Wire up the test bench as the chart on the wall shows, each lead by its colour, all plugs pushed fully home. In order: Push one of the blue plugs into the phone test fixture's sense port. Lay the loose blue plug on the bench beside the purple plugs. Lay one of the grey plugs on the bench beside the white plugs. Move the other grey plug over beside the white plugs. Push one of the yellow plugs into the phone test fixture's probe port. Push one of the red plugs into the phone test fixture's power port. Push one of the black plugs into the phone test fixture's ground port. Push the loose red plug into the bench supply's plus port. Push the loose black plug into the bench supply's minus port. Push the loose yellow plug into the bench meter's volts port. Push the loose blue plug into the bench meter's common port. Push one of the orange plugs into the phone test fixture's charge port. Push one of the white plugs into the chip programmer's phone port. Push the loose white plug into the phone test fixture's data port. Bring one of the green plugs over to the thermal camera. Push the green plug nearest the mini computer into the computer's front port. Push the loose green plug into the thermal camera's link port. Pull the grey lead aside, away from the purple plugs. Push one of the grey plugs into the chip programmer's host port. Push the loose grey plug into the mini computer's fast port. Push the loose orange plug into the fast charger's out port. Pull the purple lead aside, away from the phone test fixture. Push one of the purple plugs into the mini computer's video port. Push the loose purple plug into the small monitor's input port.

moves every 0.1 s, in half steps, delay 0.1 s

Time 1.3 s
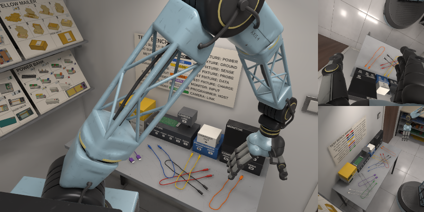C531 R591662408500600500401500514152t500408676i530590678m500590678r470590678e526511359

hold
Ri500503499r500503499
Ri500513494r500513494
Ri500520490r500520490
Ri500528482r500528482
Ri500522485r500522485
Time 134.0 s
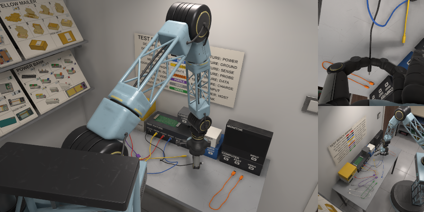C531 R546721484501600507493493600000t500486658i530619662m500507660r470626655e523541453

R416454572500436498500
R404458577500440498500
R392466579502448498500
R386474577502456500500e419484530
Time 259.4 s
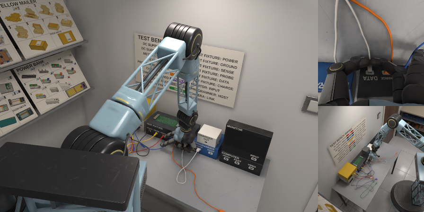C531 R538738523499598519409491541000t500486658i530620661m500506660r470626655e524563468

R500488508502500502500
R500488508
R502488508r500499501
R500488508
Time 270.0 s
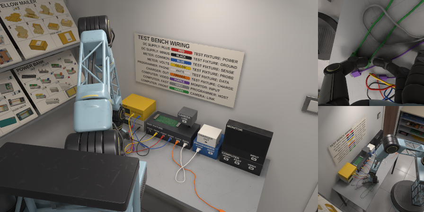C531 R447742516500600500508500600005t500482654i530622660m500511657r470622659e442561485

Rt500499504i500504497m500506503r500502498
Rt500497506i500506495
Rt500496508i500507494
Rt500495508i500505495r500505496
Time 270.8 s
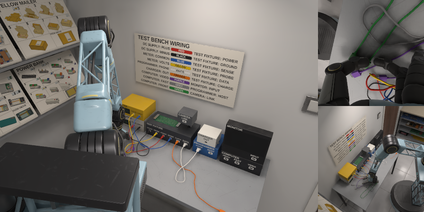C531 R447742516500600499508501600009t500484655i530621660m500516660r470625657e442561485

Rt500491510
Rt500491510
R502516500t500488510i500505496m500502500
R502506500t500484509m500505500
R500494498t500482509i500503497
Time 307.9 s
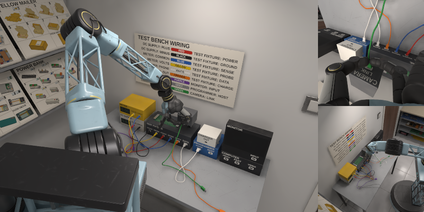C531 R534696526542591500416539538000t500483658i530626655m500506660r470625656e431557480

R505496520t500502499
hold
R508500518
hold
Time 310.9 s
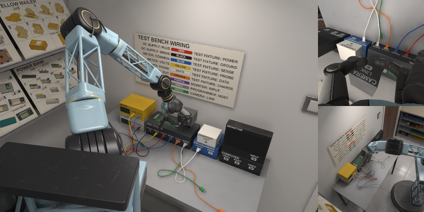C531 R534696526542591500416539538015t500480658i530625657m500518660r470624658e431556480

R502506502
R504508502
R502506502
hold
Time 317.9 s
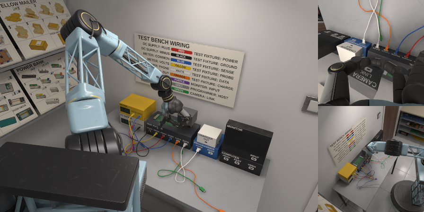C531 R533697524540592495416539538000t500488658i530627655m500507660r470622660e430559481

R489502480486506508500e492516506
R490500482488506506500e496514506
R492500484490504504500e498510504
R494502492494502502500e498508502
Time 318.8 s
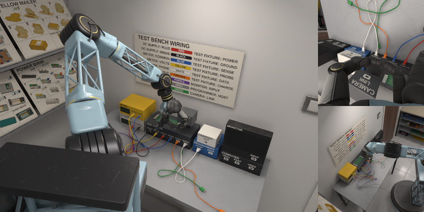C531 R530697519536592484416539538000t500488658i530627655m500507660r470622660e428562482

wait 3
R508506482502516504500t500498500i500498502m500505500
R517514462504536508500t500494500m500509500
R527522445506554510500t500491500m500512500e546510517
R532524433508562512500t500490500m500511500e554514519
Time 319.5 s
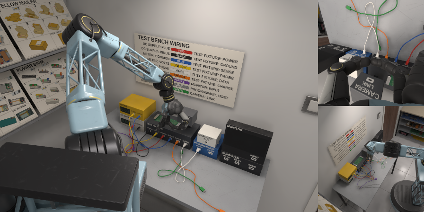C531 R533700513528594480425535556008t500483658i530625656m500514660r470622660e434563484

R532526427510566510500e564506516
R536526425512568510500e572500512
R536526425514570508500e574498510
R534524425514570508500e574496506
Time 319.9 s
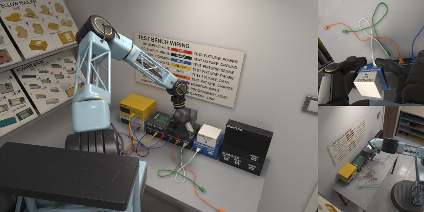C531 R539705500513596477453526584021t500477657i530625657m500521660r470622660e447564487

R532524425514568506500e574494504
R532526423514568504500e576492500
R532526423516568502500e574492498
R532526423516568500500
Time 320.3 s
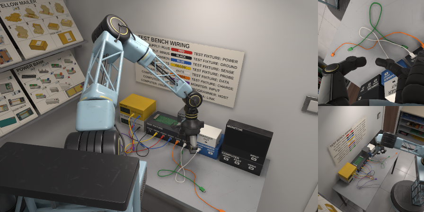C531 R546711483499599485505515599022t500476658i530625657m500522660r470622660e462563487

R532524425514568496500
R532524425514568494500e568494492
R528526423514566494500e564500492
R528528425512564494500
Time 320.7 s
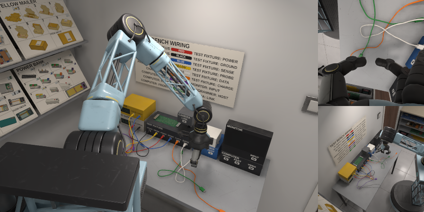C531 R552716468498600496551504586022t500476658i530625657m500522660r470622660e476562486

R526538435510558492500
R519546450506546492500
R509544472504526496500
R502534490e516530510
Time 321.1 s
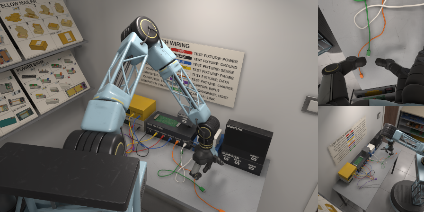C531 R556724457502600501576498565022t500476658i530625657m500522660r470622660e487566485

R502520498e506522508
hold
hold
hold
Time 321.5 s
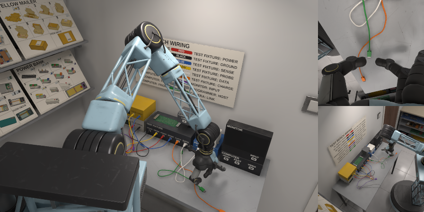C531 R557727457502600502577497564022t500476658i530625657m500522660r470622660e488569486

hold
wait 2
R498506502t500502500m500499500r500503497
R498514504t500504499i500498502m500495498r500502499
R498520504t500501500i500499500m500499500r500503497
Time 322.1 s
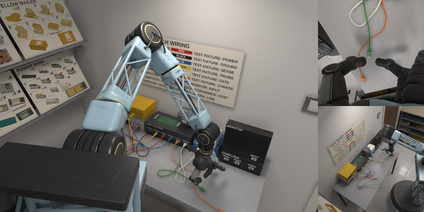C531 R556728457502600502576497564021t500477658i530625657m500521660r470621660e488570487

R498524504t500503499i500498501m500496498r500502498
R496526504t500500501i500502498m500501501r500503498
R496526504i500503497
R498526504i500503497
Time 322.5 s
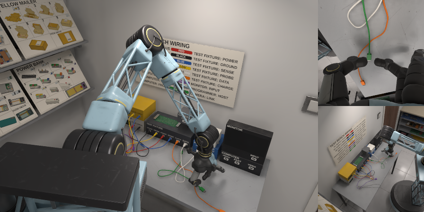C531 R556734458502600502576497564017t500479658i530621660m500519660r470625657e489574488

R498528504i500505496
R498528506i500503497
R498526504
R498524500i500505496e500526508
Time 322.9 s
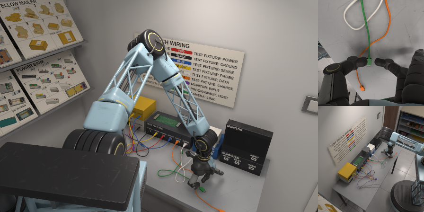C531 R555739459502600502576497564018t500478658i530620661m500520660r470624658e490578489

R500522500i500505496
R500518502
R500514500i500503497
R500508500
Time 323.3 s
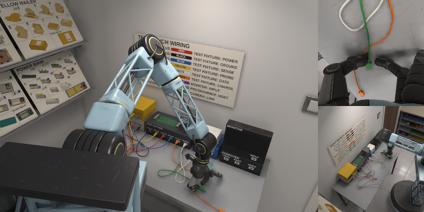C531 R555743459502600502576497564018t500479658i530624658m500520660r470624658e490582490

hold
Rt500499501
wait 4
R500504498t500503501m500497500
R500502496t500504501m500495500
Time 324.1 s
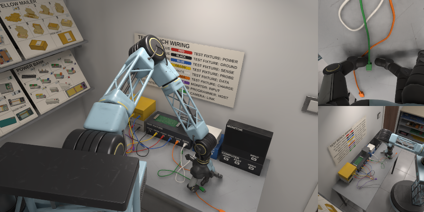C531 R555743459502600502576498564018t500478657i530625657m500520660r470624658e491582490

R500502496t500504501m500495500
Rt500504501m500495500
Rm500495500
Rt500503500m500495500
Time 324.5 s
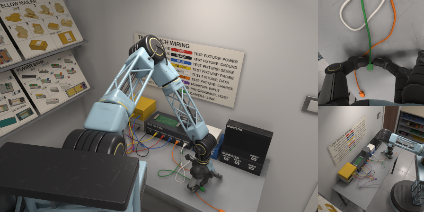C531 R555743459502600502576498564007t500483658i530625657m500513660r470624658e491582490

R502504500t500504500m500495500
Rt500504500m500495500
Rt500504500m500495500
Rt500501500m500499499
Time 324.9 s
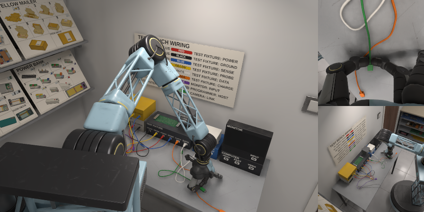C531 R555743458502600502576498564000t500485658i530625657m500509661r470624658e491582490

Rt500502499i500499501m500496498
R502502500t500503498i500494505m500494496r500497502
R502496500i500493506m500494497r500495504
R502486500i500492506r500495504
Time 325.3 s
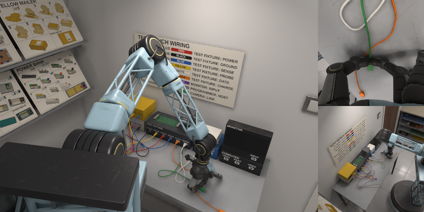C531 R555743458502600502576497564000t500485657i530620661m500508660r470618662e491582490

R500476500i500492506r500498502
R500468500i500492506
R500466500i500493505r500501499
R500468500
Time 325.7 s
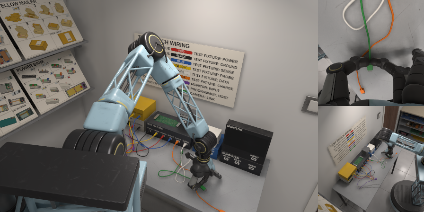C531 R555737459502600502576497564000t500485657i530611667m500508660r470615665e489576489

R500474500498500500500
R500480500i500498501r500498502
hold
hold
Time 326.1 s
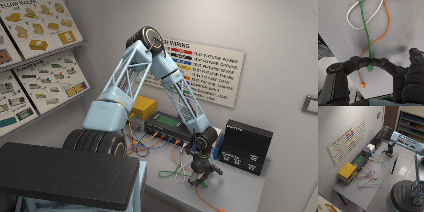C531 R555733458502600501576497564000t500485657i530608669m500508660r470615665e488573488

Rr500499500
Rr500501499
Rr500500499
Rr500497502
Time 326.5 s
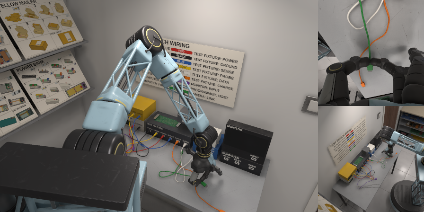C531 R555733458502600501576497564000t500485657i530608669m500508660r470613666e488573488

Ri500501499
Ri500504498r500499501
Ri500505497r500502498
Ri500505497r500504497
Ri500503497
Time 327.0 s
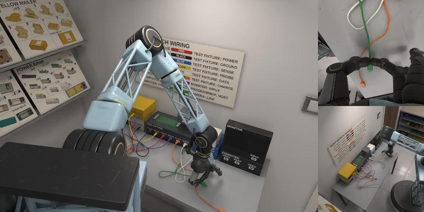C531 R555733458502600501576497564000t500485657i530612667m500508660r470611667e488573488

Ri500503498r500503498
hold
Ri500507495r500507495
Ri500511491r500511491
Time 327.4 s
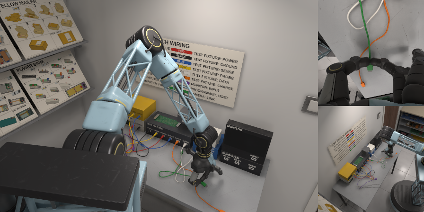C531 R555733458502600501576497564000t500485657i530618663m500508660r470619662e488573488

Rr500510492
hold
hold
Ri500501498r500502498
hold
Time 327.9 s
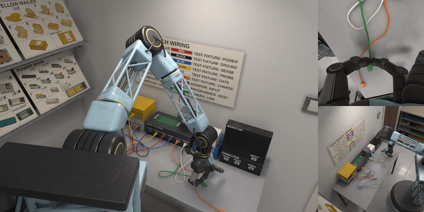C531 R555733458502600501576497564000t500485657i530626656m500508660r470625657e488573488

hold
hold
hold
R492468506498490498500e474478497
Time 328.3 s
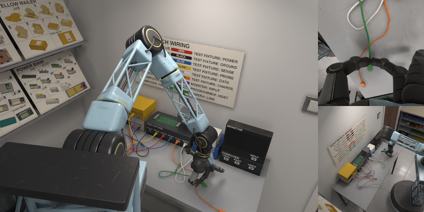C531 R555733458502600501576497564000t500485658i530622660m500508660r470626655e488573488

R486434510498478498500e452448491
R476398515496468496500e427418480
R472382515494462494500e413404470
R469372521494458494500e403396459
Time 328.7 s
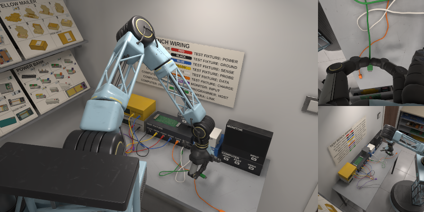C531 R551715461505600500562497579000t500485658i530622660m500508660r470626655e475558484

R465372525494458494500e401400451
R461376533494458494500e397408445
R457380543494456494500e396416441
R453384553496456494500e396426437
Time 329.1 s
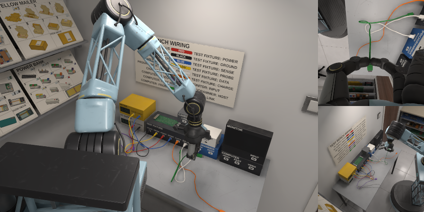C531 R543686469511599500531497595000t500485658i530622660m500508660r470626655e455538472

R450390559496458494500e400434433
R448392563498458496500e408442432
R448392563498456496500e416446428
R448392563498456494500e424448426
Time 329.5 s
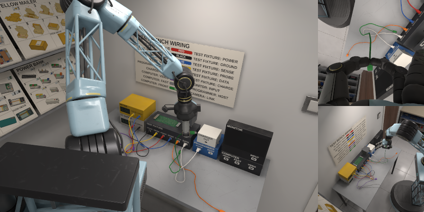C531 R532664481514599503501497600000t500485658i530622660m500508660r470626655e437525458

R448392563498456494500e436452424
R454392565500456496500e452454425
R464390567500454496500e472458429
R476388569500450498500e494458436
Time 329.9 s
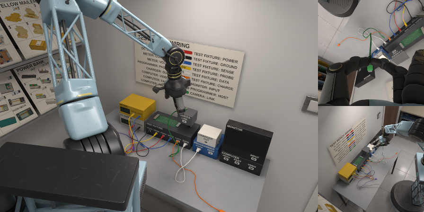C531 R524642494516598508469497595000t500485658i530622660m500507660r470626655e426515442

R486388572500446498500e513460444
R494390568500446500500e527462451
R496392560500448500500e535462455
R497400542500452500500e537464453
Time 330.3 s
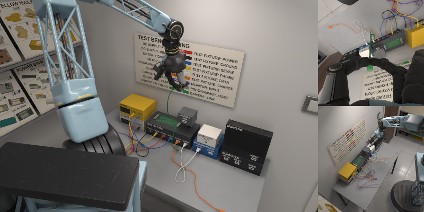C531 R522620508512598513436498577000t500485658i530622660m500507660r470626655e431507431

R495410526500456500500e535466451
R496422512500460500500e533470451
R496430504500464500500e531472453
R496442500500470500500e527478463
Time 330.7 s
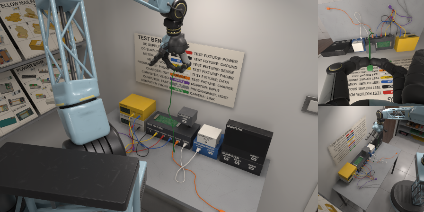C531 R521604510508598516417498556000t500485658i530622660m500507660r470626655e437501421

R498454502500478500500
R498476502500488502500
R500492502
hold
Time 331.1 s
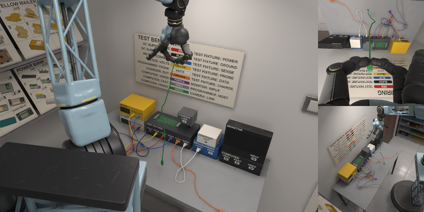C531 R520599510506598517413497549000t500485658i530622660m500507660r470626655e440498417

hold
hold
hold
hold
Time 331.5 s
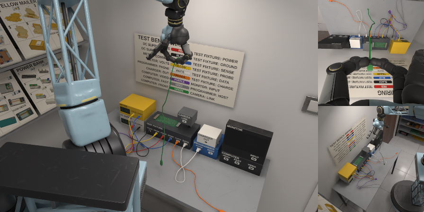C531 R520599510506598517413497549000t500485658i530622660m500507660r470626655e440498417

hold
hold
hold
hold
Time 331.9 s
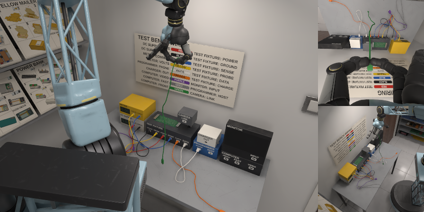C531 R520600510506598517413497549000t500485658i530622660m500507660r470626655e440498417

hold
hold
hold
hold
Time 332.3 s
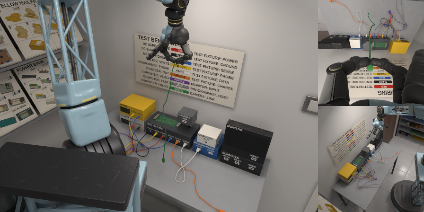C531 R520600510506598517413497549000t500485658i530622660m500507660r470626655e440498417

hold
hold
hold
hold
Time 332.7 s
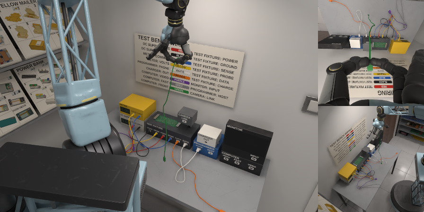C531 R520600510506598517413497549000t500485658i530622660m500507660r470626655e440498417

hold
hold
hold
hold
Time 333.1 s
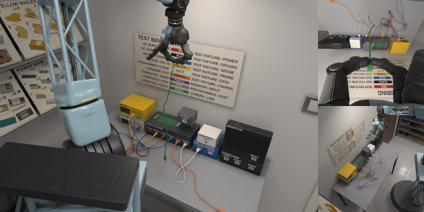C531 R520600510506598517413497549000t500485658i530622660m500507660r470626655e440498417

hold
hold
hold
hold
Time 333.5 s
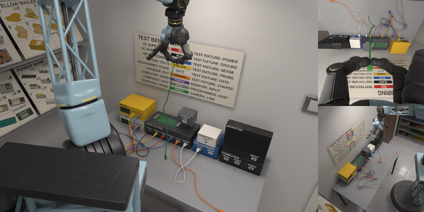C531 R520600510506598517413497549000t500485658i530622660m500507660r470626655e440498417

hold
hold
hold
hold
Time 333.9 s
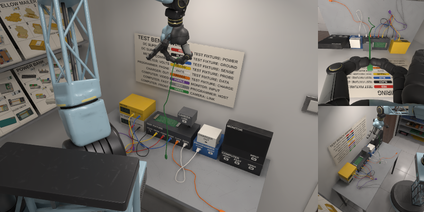C531 R520600510506598517413497549000t500485658i530622660m500507660r470626655e440498417

hold
hold
hold
hold
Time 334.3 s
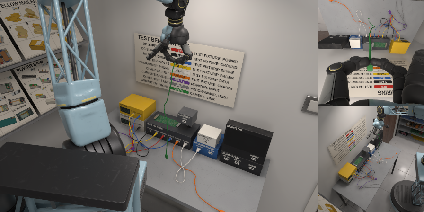C531 R520600510506598517413497549000t500485658i530622660m500507660r470626655e440498417

hold
hold
hold
hold
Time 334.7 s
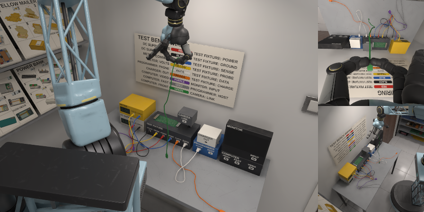C531 R520600510506598517413497549000t500485658i530622660m500507660r470626655e440498417

hold
hold
hold
hold
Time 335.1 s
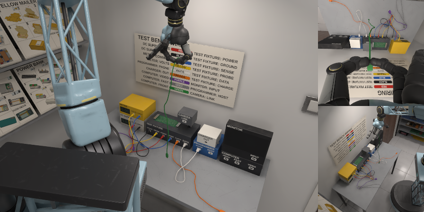C531 R520600510506598517413497549000t500485658i530622660m500507660r470626655e440498417

hold
hold
hold
hold
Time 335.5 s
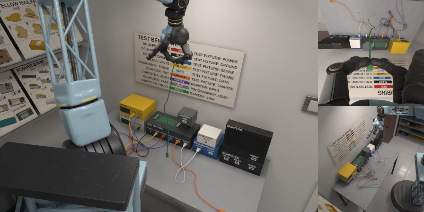C531 R520600510506598517413497549000t500485658i530622660m500507660r470626655e440498417

hold
hold
hold
hold
